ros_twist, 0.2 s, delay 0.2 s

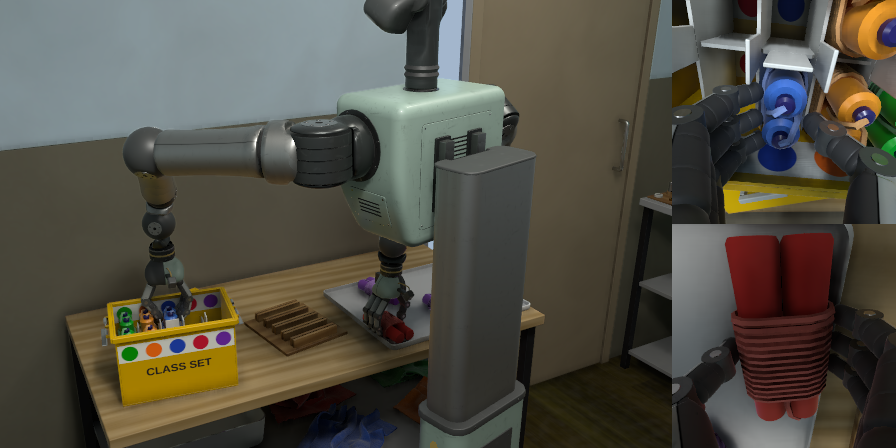R 355 -232 31, 0 6 -100, 10 99 6, 69, tips 0 -43 145, 23 45 147, 0 43 146, -23 42 146. L 590 294 156, 0 -2 -100, 35 93 -2, 33, tips 0 25 144, 23 -25 147, 0 -25 146, -23 -21 147. Base. Camera -861 1020 963, 71 -62 -35, -66 -75 -1

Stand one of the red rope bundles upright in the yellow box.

right_twist: {linear: {x: 0.000, y: 0.000, z: 0.000}, angular: {x: 0.00, y: 0.00, z: 0.00}}
right_gripper: {position: 0.054}
right_thumb: {thumb_x: 0.000, thumb_y: 0.000, thumb_z: 0.000}
right_index: {index_x: 0.000, index_y: 0.000, index_z: 0.000}
right_middle: {middle_x: 0.000, middle_y: 0.000, middle_z: 0.000}
right_ring: {ring_x: 0.000, ring_y: 0.000, ring_z: 0.000}
left_twist: {linear: {x: 0.001, y: 0.000, z: 0.118}, angular: {x: 0.00, y: 0.00, z: 0.00}}
left_gripper: {position: 0.032}
left_thumb: {thumb_x: 0.000, thumb_y: 0.000, thumb_z: 0.000}
left_index: {index_x: 0.000, index_y: 0.000, index_z: 0.000}
left_middle: {middle_x: 0.000, middle_y: 0.000, middle_z: 0.000}
left_ring: {ring_x: 0.000, ring_y: 0.005, ring_z: 0.000}
cmd_vel: {linear: {x: 0.000, y: 0.000}, angular: {z: 0.00}}
